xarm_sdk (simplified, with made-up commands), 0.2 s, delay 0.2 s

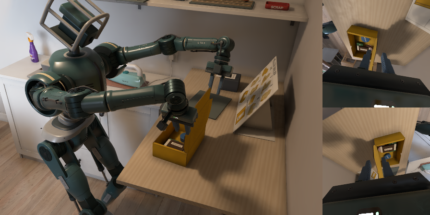R 603 -145 1135, 1 42 -91, -100 2 0, 30. L 613 203 1133, -2 -42 -91, 100 -2 -1, 30. Base. Camera 891 -960 1726, -36 78 -51, 90 43 3
right.set_servo_cartesian([602.9, -145.0, 1135.5, -179.9, 25.1, -91.0])
right.set_gripper_position(235)
left.set_servo_cartesian([613.0, 202.7, 1133.2, -179.4, 25.1, 89.2])
left.set_gripper_position(232)
base.move(0.0, 0.0, 0.0)

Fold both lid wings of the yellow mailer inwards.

right.set_servo_cartesian([605.6, -134.5, 1116.0, -179.9, 25.1, -91.0])
left.set_servo_cartesian([611.6, 193.3, 1113.1, -179.0, 25.4, 89.8])
base.move(0.3, -0.2, 0.0)
